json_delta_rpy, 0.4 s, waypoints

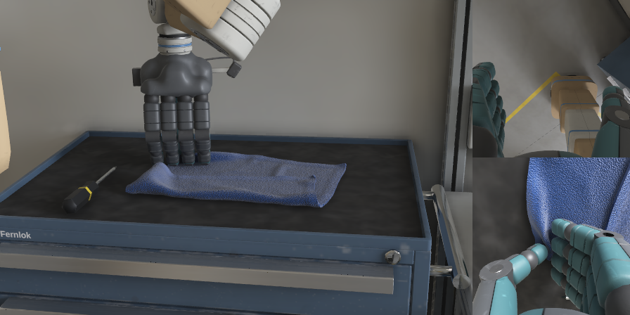R 441 -608 31, -3 2 -100, -84 54 4, 5, tips 0 -20 180, 43 11 184, 14 11 184, -14 11 184, -43 11 184. L 652 241 98, 0 0 -100, 0 -100 0, 156, tips 0 97 180, 43 -93 183, 14 -93 183, -14 -93 183, -43 -93 183. Camera -586 -41 407, 79 -53 -32, -56 -82 -3

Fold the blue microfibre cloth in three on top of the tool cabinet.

{"right": {"position": {"x": -2.5, "y": 1.6, "z": -0.3}, "rotation": {"roll": 0.1, "pitch": 0.1, "yaw": 0.0}, "grip": 0.00, "thumb": {"thumb_x": 0.0, "thumb_y": 9.1, "thumb_z": -2.9}, "index": {"index_x": 0.0, "index_y": -6.8, "index_z": -1.6}, "middle": {"middle_x": 0.0, "middle_y": -6.8, "middle_z": -1.6}, "ring": {"ring_x": 0.0, "ring_y": -6.8, "ring_z": -1.6}, "little": {"little_x": 0.0, "little_y": -6.8, "little_z": -1.6}}, "left": {"position": {"x": 0.0, "y": -0.1, "z": 0.0}}}
